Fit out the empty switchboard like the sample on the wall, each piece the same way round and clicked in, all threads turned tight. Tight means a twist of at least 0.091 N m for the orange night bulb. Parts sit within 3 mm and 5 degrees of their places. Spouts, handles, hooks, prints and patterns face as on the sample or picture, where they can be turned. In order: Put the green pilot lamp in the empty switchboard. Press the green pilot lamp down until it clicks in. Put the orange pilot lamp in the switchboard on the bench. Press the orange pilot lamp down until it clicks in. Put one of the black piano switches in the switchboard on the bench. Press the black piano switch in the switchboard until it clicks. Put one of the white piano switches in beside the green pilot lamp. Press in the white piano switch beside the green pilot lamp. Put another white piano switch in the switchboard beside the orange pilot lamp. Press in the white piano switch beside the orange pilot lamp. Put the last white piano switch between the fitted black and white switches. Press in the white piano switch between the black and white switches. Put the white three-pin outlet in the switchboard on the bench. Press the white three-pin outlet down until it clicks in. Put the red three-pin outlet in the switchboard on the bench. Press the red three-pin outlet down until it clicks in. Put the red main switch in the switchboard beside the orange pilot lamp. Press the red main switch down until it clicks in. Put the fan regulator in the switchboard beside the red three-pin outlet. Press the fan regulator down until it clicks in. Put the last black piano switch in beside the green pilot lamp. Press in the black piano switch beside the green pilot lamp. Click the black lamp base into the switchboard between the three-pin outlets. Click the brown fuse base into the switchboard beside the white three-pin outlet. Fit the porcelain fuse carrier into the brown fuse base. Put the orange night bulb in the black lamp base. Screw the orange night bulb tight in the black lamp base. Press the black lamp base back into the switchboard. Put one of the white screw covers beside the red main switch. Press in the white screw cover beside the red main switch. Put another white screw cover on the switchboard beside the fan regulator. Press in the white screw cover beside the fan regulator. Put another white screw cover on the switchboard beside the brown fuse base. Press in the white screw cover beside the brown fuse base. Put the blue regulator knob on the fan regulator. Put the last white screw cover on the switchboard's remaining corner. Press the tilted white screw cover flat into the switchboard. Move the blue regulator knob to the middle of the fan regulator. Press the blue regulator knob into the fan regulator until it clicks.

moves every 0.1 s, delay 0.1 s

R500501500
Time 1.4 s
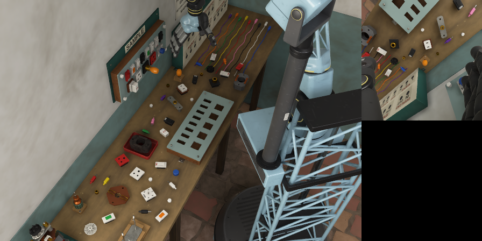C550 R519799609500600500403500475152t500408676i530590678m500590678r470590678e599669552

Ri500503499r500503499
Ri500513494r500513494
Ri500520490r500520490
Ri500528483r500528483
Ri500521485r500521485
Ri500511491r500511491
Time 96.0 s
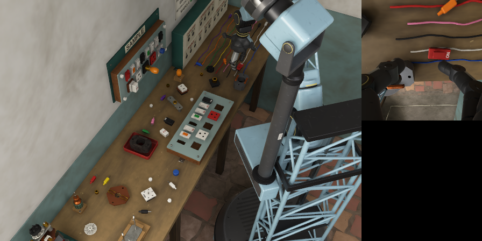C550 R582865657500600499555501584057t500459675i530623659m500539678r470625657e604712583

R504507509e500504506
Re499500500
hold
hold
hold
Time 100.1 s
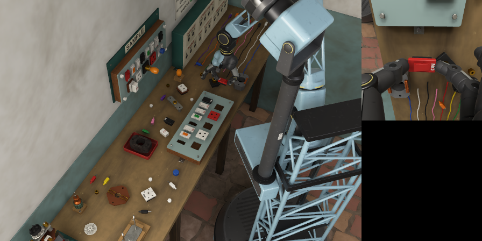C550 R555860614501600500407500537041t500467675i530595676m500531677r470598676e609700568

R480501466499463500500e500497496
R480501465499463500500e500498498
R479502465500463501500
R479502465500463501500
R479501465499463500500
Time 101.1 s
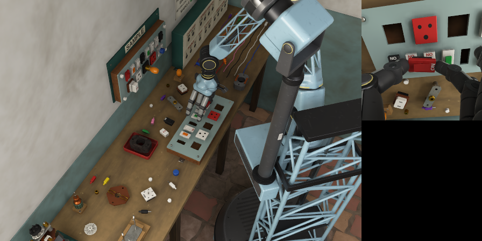C550 R531860576500600501451501413041t500467675i530595676m500531677r470597676e603702569

R479501465499463500500
R479501464500463500500e491510512
R479501465500463501500e489511513
R480501466499464501500
R479501465499463500500
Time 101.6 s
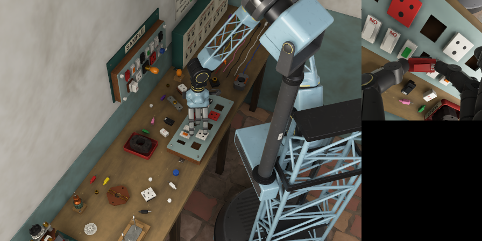C550 R520860557500600500520500402041t500467675i530595676m500531677r470597676e596707575

R479502466500463500500
R479501465500463500500
R480504466499465500500
R482509469499467500500
R485512475499473501500
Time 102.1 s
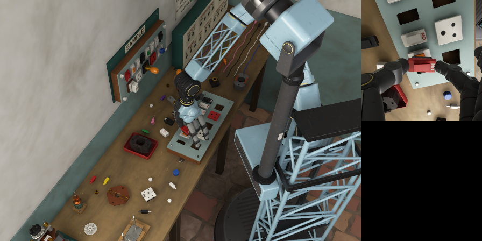C550 R508862539501600500578500437041t500467675i530595676m500531677r470597676e583717582

R490512483500482501500
R495509491500491501500
hold
R501501499500500500500
R501501500
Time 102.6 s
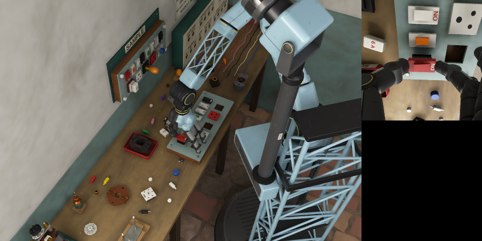C550 R505865534500600500588500452041t500467675i530595676m500531677r470597676e577721583

hold
R500502501
R500505500
R500508500
R500510500
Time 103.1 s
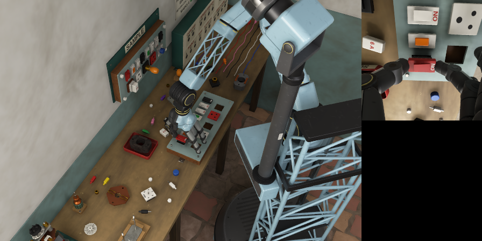C550 R505867534500600500588500452041t500467675i530595676m500531677r470597676e576722584

R500509500
hold
hold
hold
Rt500517495m500472490r500499500
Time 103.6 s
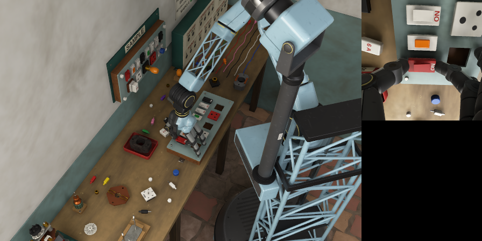C550 R505869534500600500588500452041t500467675i530595676m500532677r470597676e574723584

Rt500506499m500490498
Rt500499500m500500501r500501500
Rm500501500r500501500
Rt500499500
Rm500500499
Rt500497500m500502500
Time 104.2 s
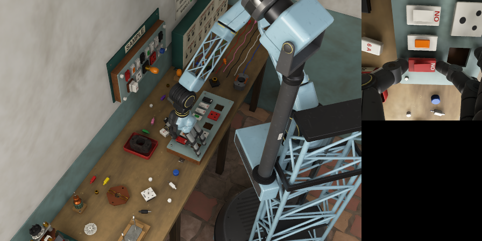C550 R505869534500600500588500452046t500465675i530595676m500534678r470598676e575723584

Rt500496500m500503500
hold
Ri500511494r500510494
R500500500i500519489m500501500r500515491
R499493500i500520488r500516490e507498502
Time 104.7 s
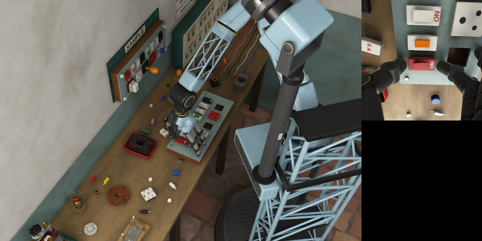C550 R505869534500600500588500452053t500461675i530600673m500537678r470602673e575723584

R496486502i500518488m500501500r500515489
R483489508t500499500i500511492r500513490
R472498514i500507494
R478509510r500505496
R493516503i500503498r500502498
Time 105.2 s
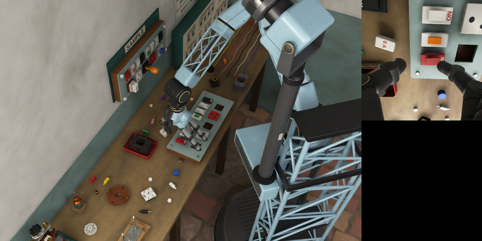C550 R497865538500600500588500452054t500460675i530622659m500538678r470623658e573726586

R501518500
R500523500m500501502
R499521501r500503498
R498519501m500502507
Rm500503508r500502498
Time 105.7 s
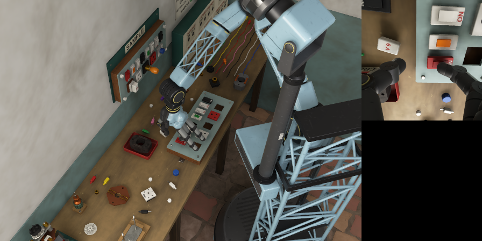C550 R497868538503600498588496452053t500460675i530625657m500536672r470623658e571729588

Rm500503509
R498515501m500504510
R498503501m500504510
R499491501m500505509
R500489498m500505506
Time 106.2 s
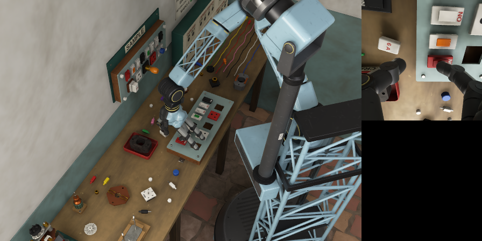C550 R496866538503600498588496452054t500460675i530625657m500537680r470625657e573727587

R499489494502501503500m500501500
R495493484501503502500m500497496
R490497472500506501500m500497495e485496486
R486499459500508500500e474499480
R482501450500510500500e467499473
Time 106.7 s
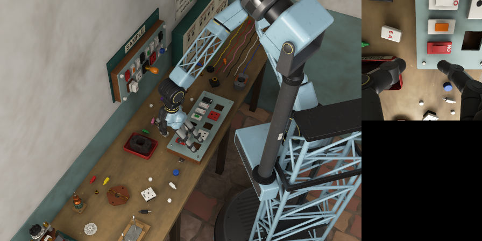C550 R493862529500600500584500446054t500460675i530625657m500538679r470625657e567724580

R480501446500511500500e464499468
R481501445500512500500e465500467
R481501445500512501500e467502467
R481501445500511501500e469504466
R481501445499511500500e470505465
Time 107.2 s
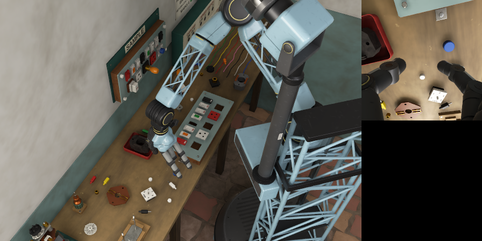C550 R481862500500600501571500429055t500460675i530625657m500538678r470625657e547725561

R481502446499511500500e471506464
R482506449499510501500e472509465
R484510455500509501500
R488511467500506500500
R493510480499504500500
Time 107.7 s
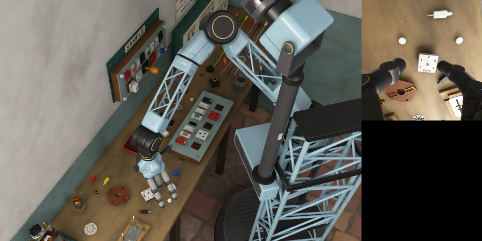C550 R471864473501600500556500417055t500460675i530625657m500538678r470625657e532731544

R497506492499502501500
R500503498
hold
hold
hold
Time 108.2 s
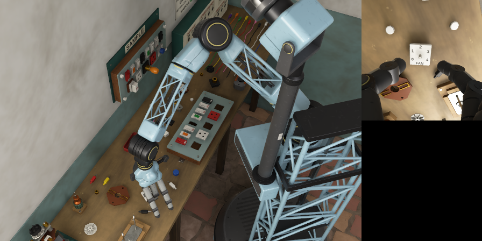C550 R470866469500600500554500416055t500460675i530625657m500538678r470625657e530732542

hold
R500512502
R500522503
R500525502
R500519500
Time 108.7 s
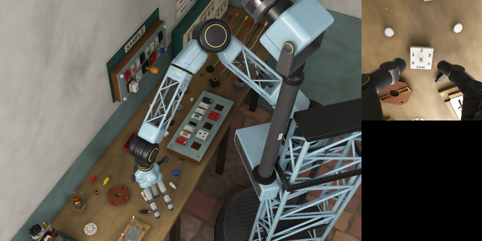C550 R470872470500600500554500416055t500460675i530625657m500538678r470625657e528735542

R501511500
hold
hold
hold
R500501500t500501501m500498500
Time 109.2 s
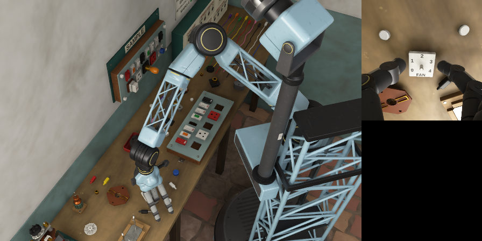C550 R470876470500600500554500416054t500460676i530625657m500538678r470625657e526736541

Rt500505501m500494500
Rt500508500m500491500
Rt500510500m500489500
Rt500506500m500495500
Rt500504499i500499501m500493498r500499501
Rt500513496i500494505m500479493r500494505
Rt500522492i500493506m500467486r500493506
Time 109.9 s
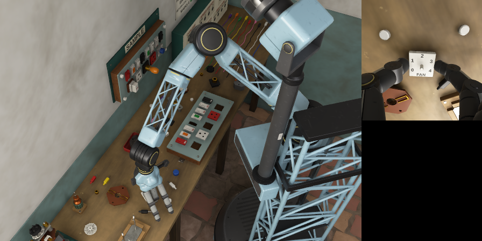C550 R470876470500600500554500416041t500467676i530624657m500531679r470624657e526736541

R500500500t500524491i500492506m500464484r500493506
R501492501500501500500t500525491i500492506m500463484r500492506
R503482503500504500500i500492506r500492506
R508471510500511500500i500492505r500492506
R513466519500518500500i500492505r500492505e531469509
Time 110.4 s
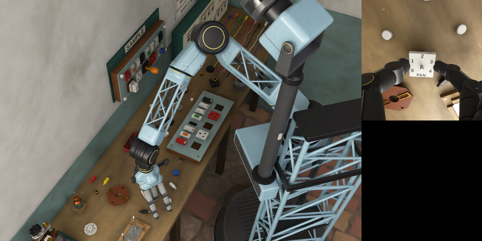C550 R471871471500600500550500413038t500468676i530612667m500530678r470613667e531730542

R519473528500527500500i500492505r500492505e535467509
R522485533500534500500i500492505
R523495535500536499500i500492505r500494503
R524499536500537499500
R524501536500537500500r500495502
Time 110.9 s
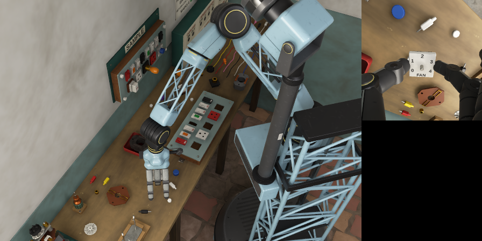C550 R482860487500600500494500400038t500468676i530600674m500530678r470602673e549714544

R525501536500537500500i500499500r500495502
R525501536500537499500
R524501536500537499500t500524492r500496502
R524501536500536499500i500498501
R524501536500536500500
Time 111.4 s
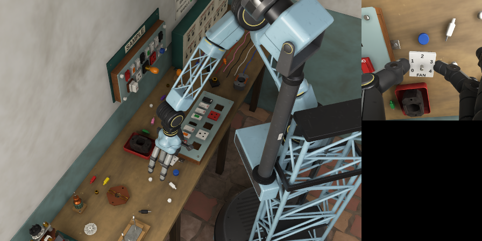C550 R496860507500600500430499429038t500468676i530598675m500530678r470596676e564703541

R525501536501537500500
R525501536501537499500
R524501536500536499500
R524501536500536500500
R525501536500537500500
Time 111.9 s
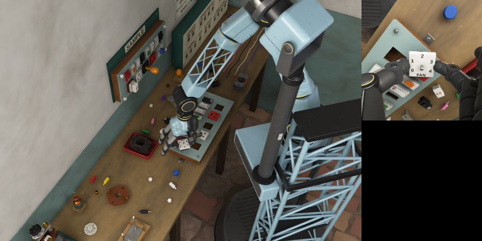C550 R509860526500600500400500491038t500468676i530596676m500530678r470594677e576696537

R524501535500537499500
R524501536500536499500
R524501536501536500500
R525500536501537500500
R524500536500537499500
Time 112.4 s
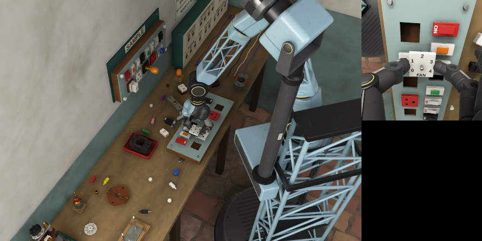C550 R523860546499600500419500558038t500468676i530596676m500530678r470594677e584693536

R524501535500536499500
R524501536501536500500
R524501536501537500500
R524501536500537500500
R524501536500536499500
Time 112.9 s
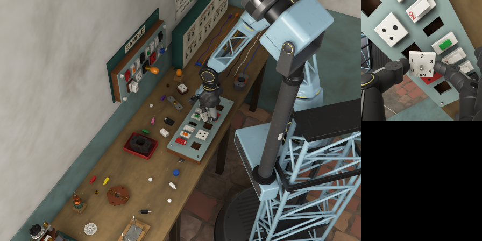C550 R536860563500600500470500595038t500468676i530596676m500530678r470594677e588692537

R524502535501536499500
R522507533501534499500
R520511530501530500500
R515512522501522500500
R509511513500513500500
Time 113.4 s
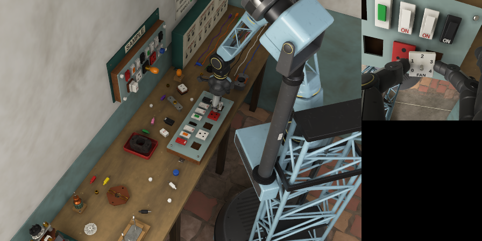C550 R549863583500600500539500592038t500468676i530596676m500530678r470594677e589694544

R504507505500506499500
hold
hold
R500501500501499500500
hold
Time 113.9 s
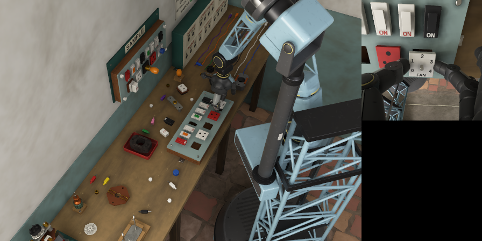C550 R551865585500600500547500588038t500468676i530596676m500530678r470594677e587695545

hold
R500502500
R500505501
R500507501
R500508500
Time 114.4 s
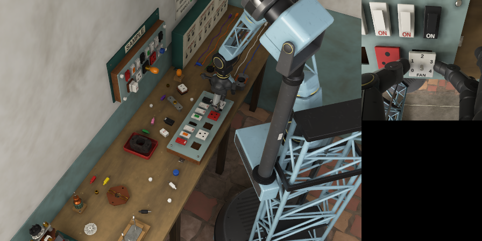C550 R551866585500600500546500589038t500468676i530596676m500530678r470594677e586695546

R500506500
R500503500
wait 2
Rt500512497m500480494
Rt500499500m500499500
Rm500501500
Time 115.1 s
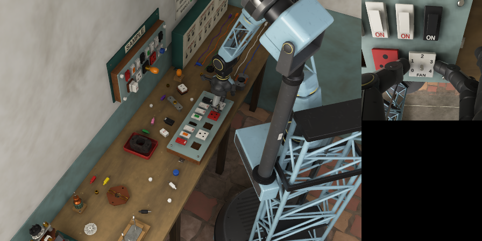C550 R551868585500600500546500589039t500468676i530596676m500530678r470594677e585696547

hold
Rt500499500
Rm500500499
Rt500494500i500502499m500504500r500502499
Rt500493500i500515492m500505500r500516492
Rt500492500i500517490r500517491
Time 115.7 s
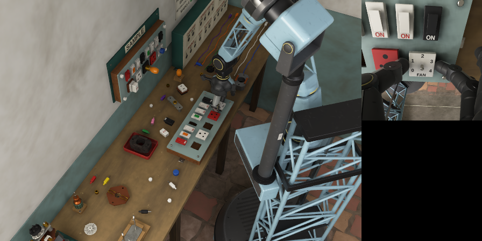C550 R551868585500600500546500589045t500466675i530597676m500534678r470596676e585696547

Ri500516490m500501500r500516490
R500498499t500492501i500513491r500513491
R501493499i500512490r500513490e511495496
R501492500t500493501r500510492e512495496
Rt500498501i500505495e506497497
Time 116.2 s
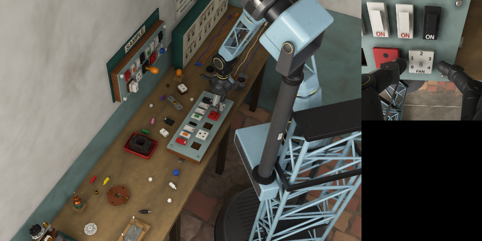C550 R551866585500600500546500589055t500459676i530620661m500537678r470621660e588695546

Rt500503500
R500501500i500502499
hold
Rt500503500m500496500
Rt500506500m500493500
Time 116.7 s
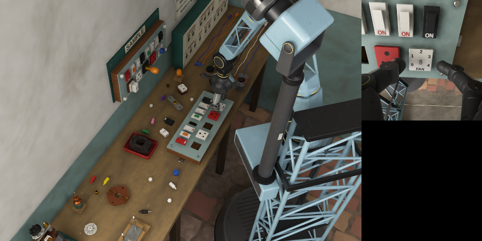C550 R551865585500600500546500589053t500460676i530625656m500536678r470624657e588694546

R500502500t500509500m500490500
Rt500511500m500489500
R500502500t500511500m500489500
Rt500507500m500495500
R500502500t500506500m500496500
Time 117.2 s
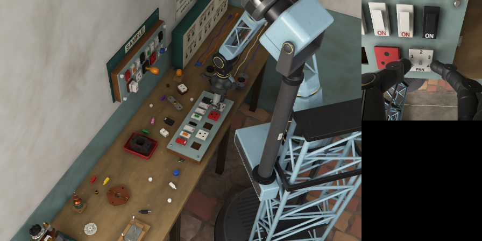C550 R551866586500600500546500589026t500473676i530625657m500522678r470624657e588695546

R500502500t500503499m500496499
R500505500t500509497i500497502m500485495r500498502
R500509500t500502500i500500499m500499500r500500499
R500513500t500506499i500499500m500493498r500499501
R501517501500500501500t500499502i500503497m500508503r500502498
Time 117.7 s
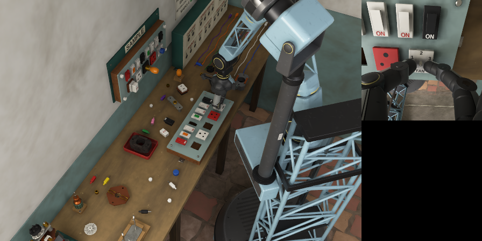C550 R551867585500600500546500589010t500480674i530620661m500513676r470622659e587695548

R501520501t500498502i500503497m500509503r500504496
R501520502t500497503i500503497m500510504r500503497
Rt500497502i500506495m500503502r500502498
Rt500501501i500504496m500495500r500499500
Rt500506499i500500499m500488496r500496503
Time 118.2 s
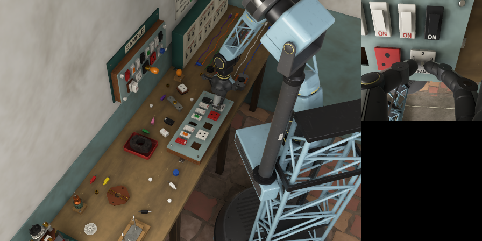C550 R551867585499600498546502589010t500481673i530619662m500514675r470621660e588696550

R501512501t500504500i500498501m500491498r500498501
R501498502t500494502i500501499m500506501r500503497
R500488501502500498500t500482503i500505496m500522503r500509493
R498483499502498499500t500478503i500506495m500528504
R492485496501494499500m500521502
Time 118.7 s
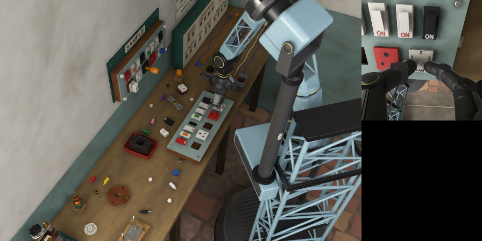C550 R551864585500600499546501589028t500472675i530621659m500524677r470617664e590694545

R482490494500487499500r500505496
R469494490500479498500r500505496
R459498487500472497500
R454501485499467497500
R452502484499466497500
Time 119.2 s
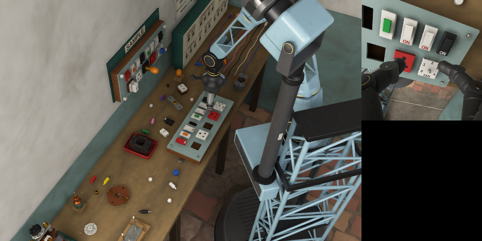C550 R536860581504600500510500600056t500460676i530624657m500539678r470623658e584695544

R452501483500466497500
R451501483501466497500
R452502483501467498500
R453503483502467498500
R454507484502468498500
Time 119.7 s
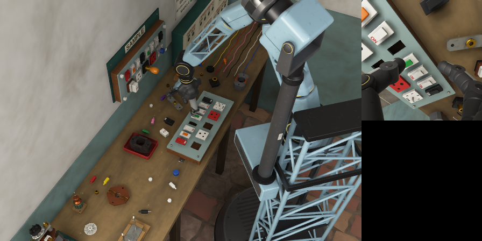C550 R512860573509600504453501588056t500459676i530624657m500539678r470623658e572700545

R457514484502470499500
R466518488502476499500
R478516492501483500500
R488511496501491501500
R496505499
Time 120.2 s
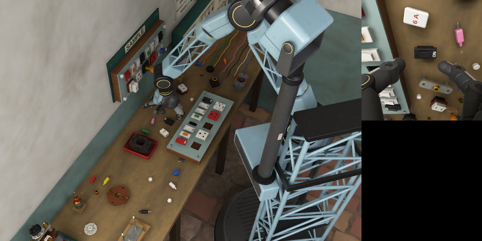C550 R491866566508599511416501555056t500459676i530624657m500539678r470623658e558709547

hold
R501501500
hold
hold
R501511503
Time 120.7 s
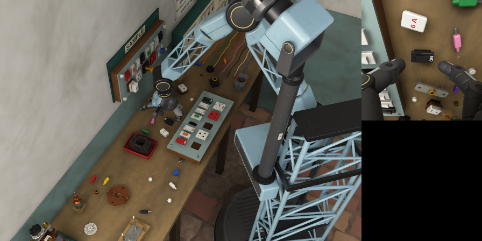C550 R490867566507599512415500553056t500459676i530624657m500539678r470623658e557709546

R501521506
R501523505
R501518503500500500500
R501510501
R500504501
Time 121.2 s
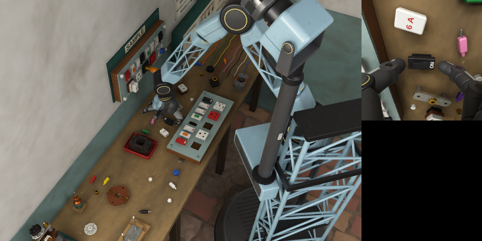C550 R491876568508599512415500553056t500459676i530624657m500539678r470623658e552714549

hold
hold
Rt500502500m500498500
Rt500506500m500495500
Rt500509500m500492500
Rt500507500m500490500
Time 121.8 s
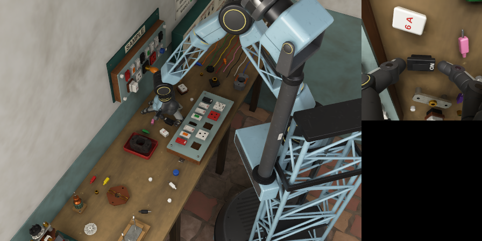C550 R491876568507599512415500553051t500462676i530624657m500536678r470623658e552714549

Rt500506500m500495500
Rt500505498i500499501m500493498r500501499
Rt500514495i500495504m500479493r500498502
Rt500522492i500493506m500466487r500494505
R500500500t500524492i500492506m500464486r500491507
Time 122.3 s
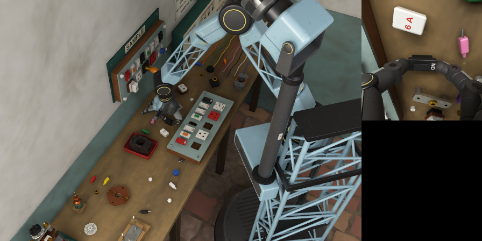C550 R491876568507599512415500553042t500467675i530621660m500532678r470620661e552714549

R501492500500501500500t500524492i500492506m500463485r500491507
R502482500500504500500i500492506r500494504
R504471499500511500500i500492505r500497502
R506465498500519500500i500492505
R509473498499527500500i500492505
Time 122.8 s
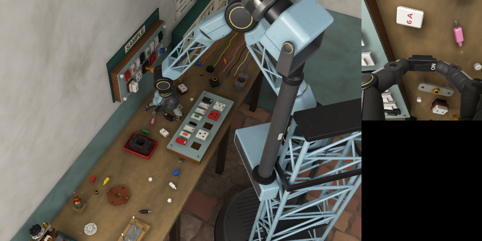C550 R492864568509599511425500566041t500467675i530608669m500532678r470606672e559708545

R511485498499533499500i500492505
R511495498500537499500i500492504
R511499498500537500500i500491504
R512501497500537500500e503497497
R513502498500537500500
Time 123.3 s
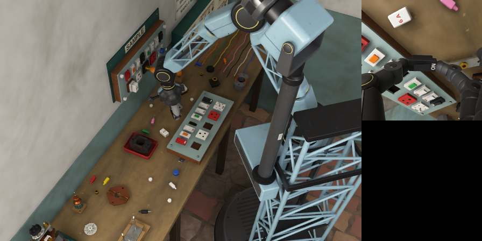C550 R498860566513599502483500599041t500467675i530596675m500532678r470606672e561705541

R513502498499537500500
R513501497499536500500
R512501498500536499500
R512501498500537499500
R512501497500537500500
